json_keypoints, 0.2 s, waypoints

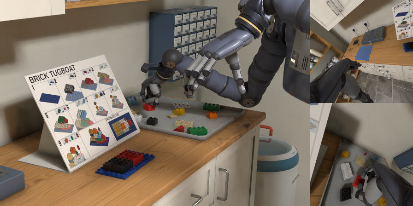R 439 -529 64, 0 -1 -100, 41 -91 1, 8, tips 18 31 107, 19 63 108, 6 45 63, -10 43 56, -22 42 51. L 460 282 329, 0 0 -100, -100 0 0, 96, tips 15 12 123, 21 -106 124, 4 -106 125, -13 -107 122, -28 -104 102. Camera 800 1292 589, -20 -94 -27, -98 20 2
{"right": {"points": [438.7, -527.8, 184.3, 433.5, -516.1, 64.2, 444.8, -541.2, 64.4], "thumb": [17.5, 31.2, 106.6], "index": [18.7, 62.7, 108.2], "middle": [6.5, 44.7, 63.1], "ring": [-9.9, 42.9, 56.3], "little": [-21.7, 41.8, 51.0]}, "left": {"points": [460.4, 282.2, 448.6, 402.3, 282.2, 328.6, 518.3, 282.3, 328.5], "thumb": [15.0, 12.0, 123.1], "index": [21.1, -105.7, 124.2], "middle": [4.0, -106.2, 125.3], "ring": [-12.6, -106.9, 121.5], "little": [-28.2, -104.4, 102.2]}}

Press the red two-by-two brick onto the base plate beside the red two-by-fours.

{"right": {"points": [420.6, -476.2, 184.2, 415.0, -467.8, 64.2, 425.7, -484.7, 64.2], "thumb": [18.4, 38.3, 103.0], "index": [19.8, 54.9, 104.5], "middle": [6.5, 44.8, 63.6], "ring": [-10.2, 42.5, 56.0], "little": [-21.4, 41.8, 50.9]}, "left": {"points": [460.4, 282.6, 448.7, 402.5, 282.5, 328.6, 518.5, 282.6, 328.7]}}
